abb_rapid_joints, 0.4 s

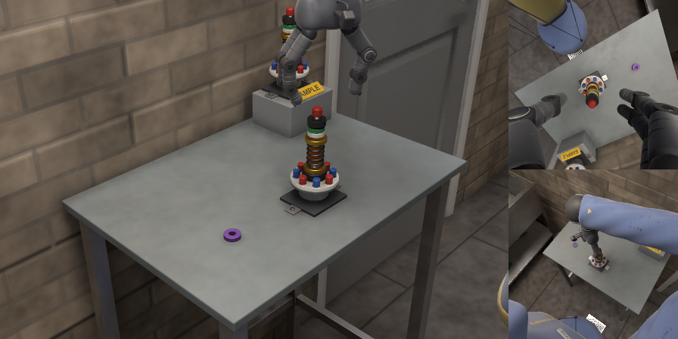R joints 132 17 -104 121 -68 33 141, 541 67 251, 1 -1 -100, 58 81 0, 89, tips 0 -57 177, 15 55 178, -15 55 178. Torso joints 592. Camera -57 929 686, 57 -65 -50, -75 -66 -1
MoveAbsJ [131.5,17.2,-103.8,120.9,-67.8,33.1,141.1], vmax, fine, tool0;
g_MoveTo 89.3;
Set_thumb [0.0,-56.8,176.6];
Set_index [15.2,54.8,178.4];
Set_middle [-15.2,55.1,178.4];
Set_torso [591.5];

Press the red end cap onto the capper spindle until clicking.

MoveAbsJ [132.3,14.0,-99.1,123.3,-66.9,34.7,148.8], vmax, fine, tool0;
g_MoveTo 89.9;
Set_thumb [0.0,-56.4,176.5];
Set_index [15.2,54.8,177.9];
Set_middle [-15.2,55.5,178.7];
